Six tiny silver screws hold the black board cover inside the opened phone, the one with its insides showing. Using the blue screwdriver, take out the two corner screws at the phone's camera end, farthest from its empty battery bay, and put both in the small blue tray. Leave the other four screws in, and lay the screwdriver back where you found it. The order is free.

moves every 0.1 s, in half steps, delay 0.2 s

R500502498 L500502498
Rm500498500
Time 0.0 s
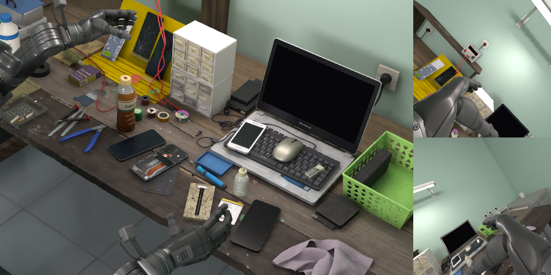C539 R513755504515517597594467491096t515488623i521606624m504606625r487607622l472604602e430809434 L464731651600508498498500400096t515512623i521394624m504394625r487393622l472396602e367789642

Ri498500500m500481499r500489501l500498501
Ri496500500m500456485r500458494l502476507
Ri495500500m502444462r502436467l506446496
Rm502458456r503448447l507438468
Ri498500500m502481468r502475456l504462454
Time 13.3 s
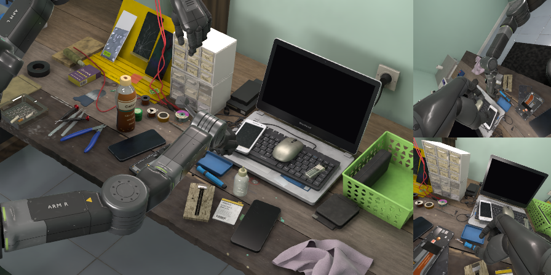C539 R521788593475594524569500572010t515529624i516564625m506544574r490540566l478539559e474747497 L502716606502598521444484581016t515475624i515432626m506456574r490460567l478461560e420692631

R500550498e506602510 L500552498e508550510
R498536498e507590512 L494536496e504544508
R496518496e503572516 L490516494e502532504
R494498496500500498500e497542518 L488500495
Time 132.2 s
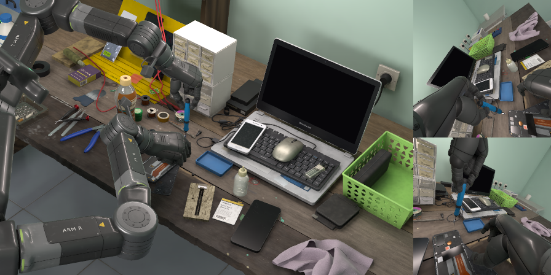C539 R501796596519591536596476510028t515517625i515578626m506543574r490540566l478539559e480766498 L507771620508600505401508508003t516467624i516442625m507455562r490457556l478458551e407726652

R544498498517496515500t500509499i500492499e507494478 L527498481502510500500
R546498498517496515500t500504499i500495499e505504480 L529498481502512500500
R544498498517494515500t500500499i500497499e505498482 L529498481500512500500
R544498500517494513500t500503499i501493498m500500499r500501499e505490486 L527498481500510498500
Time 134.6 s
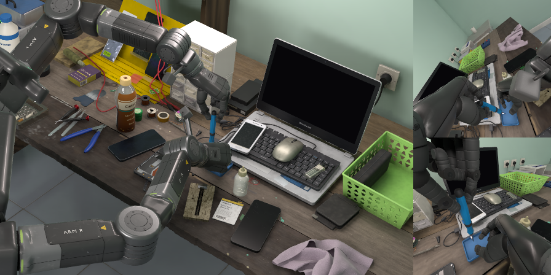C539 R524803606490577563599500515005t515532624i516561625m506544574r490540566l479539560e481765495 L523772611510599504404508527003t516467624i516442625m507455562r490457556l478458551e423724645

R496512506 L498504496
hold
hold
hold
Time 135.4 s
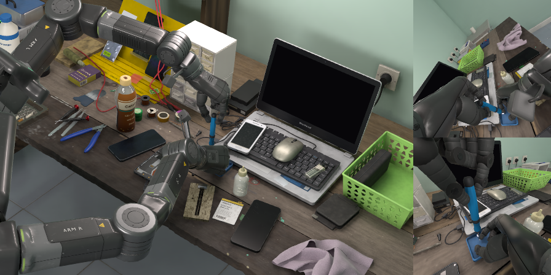C539 R523808610490577563599500515005t515532624i516561625m506544574r490540566l479539560e479768499 L523774611509599503404508528003t516467624i516442625m507455562r490457556l478458551e423725645

hold
hold
hold
hold
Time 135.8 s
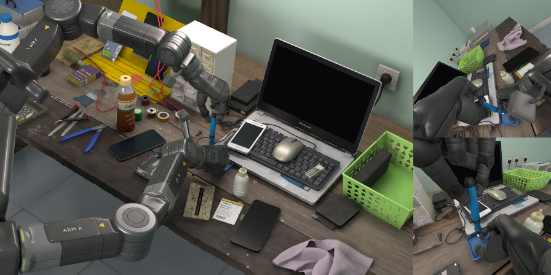C539 R523808610490577564599500515005t515532624i516561625m506544574r490540566l479539560e479768499 L523774611509599503404508528003t516467624i516442625m507455562r490457556l478458551e423725645

hold
L496506498
L494512498
L494516498
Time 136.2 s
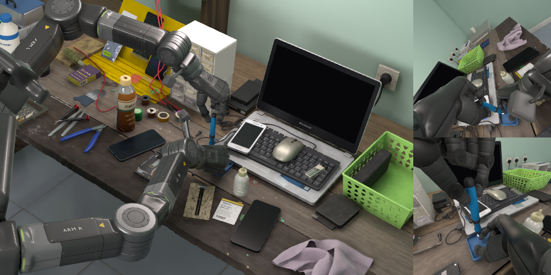C539 R523808610490577564599500515005t515532624i516561625m506544574r490540566l479539560e479768499 L523774611509599503404508528003t516467624i516442625m507455562r490457556l478458551e423725645

L496516498
L498510498
hold
hold
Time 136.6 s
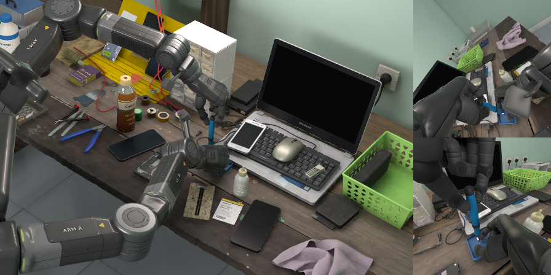C539 R523808610490577563599500515005t515532624i516561625m506544574r490540566l479539560e479768499 L523777611509599503404508528003t516467624i516442625m507455562r490457556l478458551e423726646

hold
hold
Rt500504500i500497500
Rt500505500i500495500
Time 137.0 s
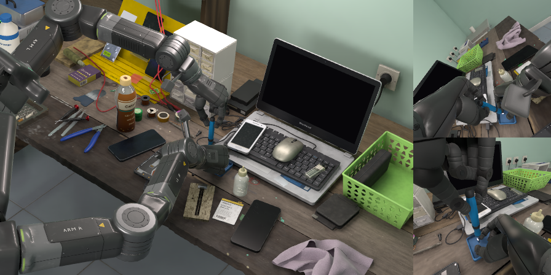C539 R523808610490577564599500515005t515532624i516561625m506544574r490540566l479539560e479768499 L523777611509599503404508528003t516467624i516442625m507455562r490457556l478458551e423726646

Rt500505500
Rt500505500i501495500
Rt500504500i501495500
Rt500505500i501495500
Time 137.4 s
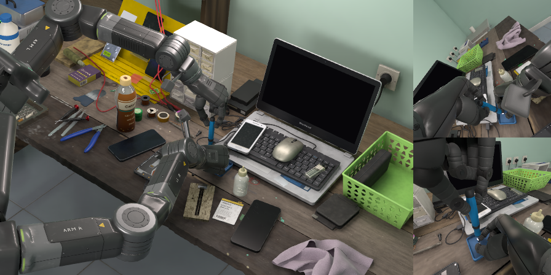C539 R523808610490577564599500515000t515536624i516557626m506544574r490540566l479539560e479768499 L523777611509599503404508528003t516467624i516442625m507455562r490457556l478458551e423726646

Rt500503500
Rt500505498i500495498m500500499r500500499l500500499
Rm500500497r500500497l500500497
Rt501507498i501494498
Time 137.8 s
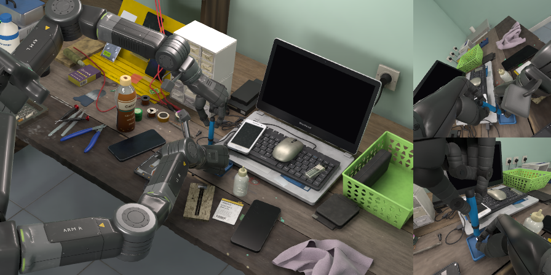C539 R523808610490577563599500515000t515540625i517554626m506544574r490540566l479539560e479768499 L523777611509599503404508528003t516467624i516442625m507455562r490457556l478458551e423726646

Rm500500497r500500497
Rm500500497r500500497l501501498
Rm500500497
Rm500500497r500501498l500501498
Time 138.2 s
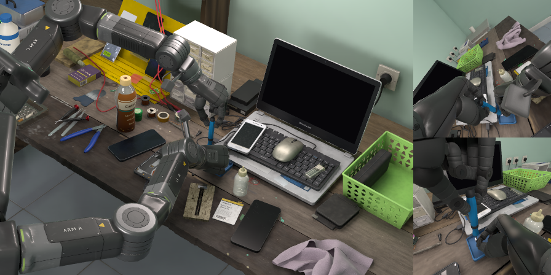C539 R523808610490577564599500515000t515543624i517552625m506544571r490540563l478539557e479768499 L523777611509599504404508528003t516467624i516442625m507455562r490457556l478458551e423726646

L498496496
L498494496
L498492496
L498492498
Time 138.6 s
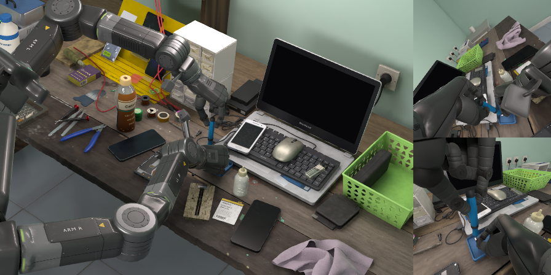C539 R523808610490577564599500515000t515543624i517551625m506544567r490541560l479541555e479768499 L523777611509600504404508528003t516467624i516442625m507455562r490457556l478458551e423726646

Rr499500499 L498492498
L496490498
Ri501494498 L496490496
Ri501495498 L496488496
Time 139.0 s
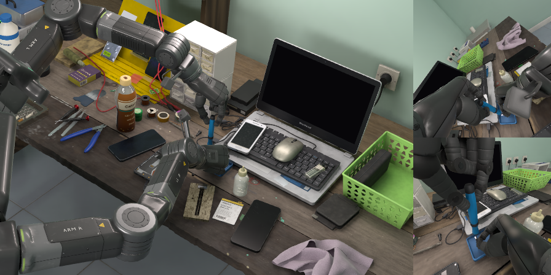C539 R523808610490577564599500515000t515543624i517552625m506544567r490541560l478541554e479768499 L523775611509599504404508528003t516467624i516442625m507455562r490457556l478458551e422725645

Rr500501500 L498486496
Rt501506498i501494498m500501499r500501499l501500499 L498488498
Rt501507497i501492497m500501498r500501498 L498494498
Rt502508497i501490497m500501497l500501498
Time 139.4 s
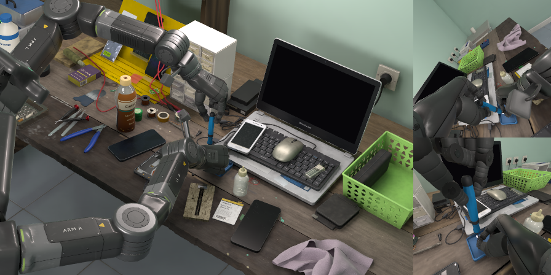C539 R523808610490577564599500515000t514543624i517552625m506544567r490541560l478541554e479768499 L522773610510599503404508528003t516467624i516442625m507455562r490457556l478458551e422725645

Rt502510497i501489496r500501498
Rt502511496i501488495m500500498r500501498l500501498
Rt502508498i501491497m500501498r500501498l500501498
Rt502504499i501496499m500500499r500500499l501500500
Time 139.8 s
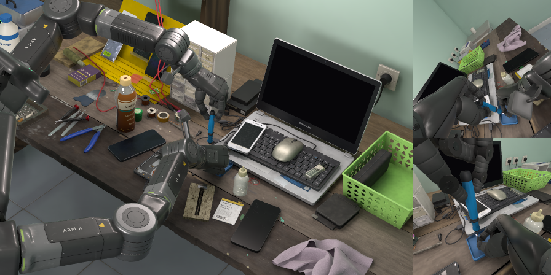C539 R523808610490577563599500515000t514542624i517552626m506545564r490542558l478541552e479768499 L522772610509599503404508528003t516467624i516442625m507455562r490457556l478458551e422724645

Rt502502499i501497499m500500501r500500501
Rt502498499i500502500m500499505
Rt501493499i499508500m500498508r500498506l501497504
Rt501492500i498515502m500500506r500498508l500498504
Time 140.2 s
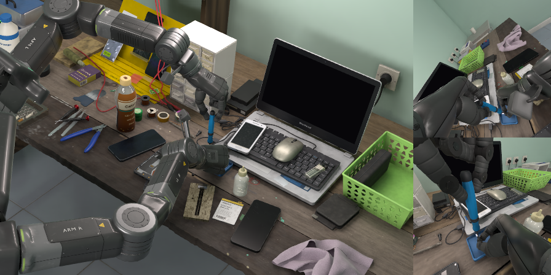C539 R523808610490577564599500515000t513541625i517551626m506545563r490543556l478542552e479768499 L522772610509599503404508528003t516467624i516442625m507455562r490457556l478458551e422724645

Ri499512501m500500506l500499504
Rt500497500i499504499m500500502r500500504l500500502
Ri500499499m500500502r500500502l500500502
Rm500500502
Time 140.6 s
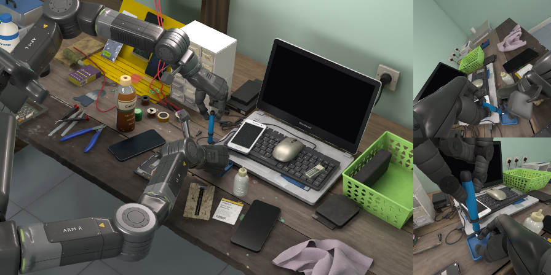C539 R523808610490577564599500515005t515533624i516562627m506544571r490540564l479540556e479768499 L522772610509599503404508528003t516467624i516442625m507455562r490457556l478458551e422724645

Rl500500502
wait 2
R497474488l501500501 L486496503
R497450480500498500500 L476490509
R491442468 L470486511
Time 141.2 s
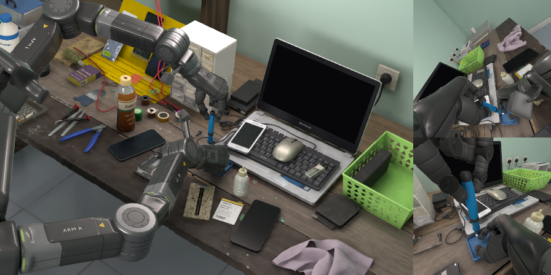C539 R523808610490577564599500515005t515533624i516561626m506544574r490540566l478539559e479768499 L522772610509599503404508528003t516467624i516442625m507455562r490457556l478458551e422724645

R480452459e518468455 L470488511
R478460455 L474488509
R478468457 L478490507
R485482473500500500500 L486496503
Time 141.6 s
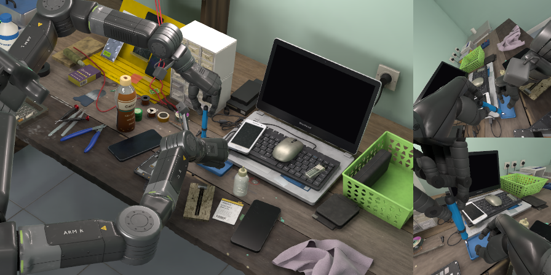C539 R521797604490577563599500516005t514533624i516561626m506544574r490540566l479539559e482763492 L517770613510599504404508528003t516467624i516442625m507455562r490457556l478458551e417725648

L494500500
hold
hold
hold
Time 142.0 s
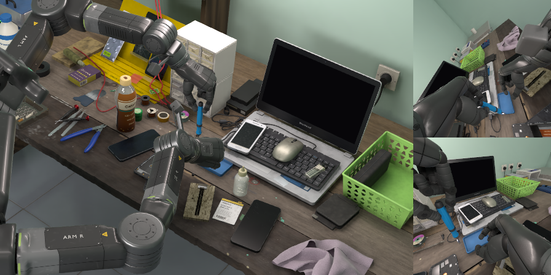C539 R518792598490577564599500516005t514533624i516561626m506544574r490540566l479539559e484760485 L514768614510599503404508528003t516467624i516442625m507455562r490457556l478458551e414725649

hold
R505514512 L514502491
R511528526 L527506485
R513536531 L535510480
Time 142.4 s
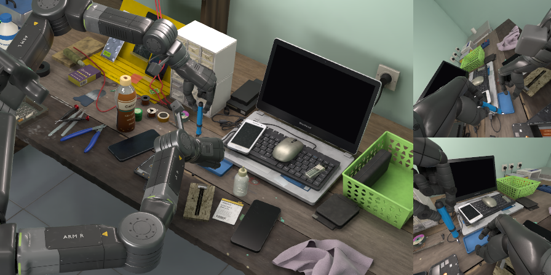C539 R519792598490577563599500516005t514533624i516561626m506544574r490540566l479539559e484760485 L515768614509599503404508528003t516467624i516442625m507455562r490457556l478458551e414725649

R513534531 L533512480
R511536530 L523520485
R509536526 L512530491
R505536518 L502534496
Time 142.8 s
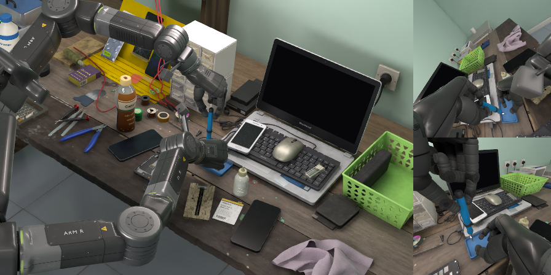C539 R522800606489577563599500516005t514533624i516561626m506544574r490540566l479539559e482764493 L522771611509600503404508528003t516467624i516442625m507455562r490457556l478458551e421724646

R500534510e491510520 L498528498
R498520504 L498518498
hold
R498500498
